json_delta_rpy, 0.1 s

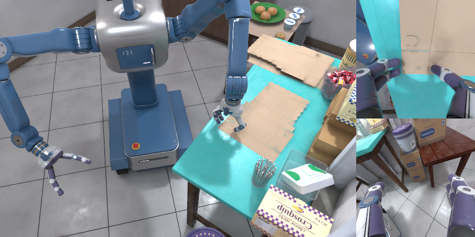R 589 -301 677, 59 65 -48, 63 -74 -24, 126, tips 0 -75 146, 12 74 147, -12 74 147. L 493 332 719, 1 0 -100, 78 63 1, 59, tips 0 39 138, 12 -37 138, -12 -37 138. Camera 1124 27 1618, -61 9 -78, 17 98 -2

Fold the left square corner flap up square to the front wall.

{"left": {"position": {"x": 0.4, "y": 0.2, "z": -3.3}}}
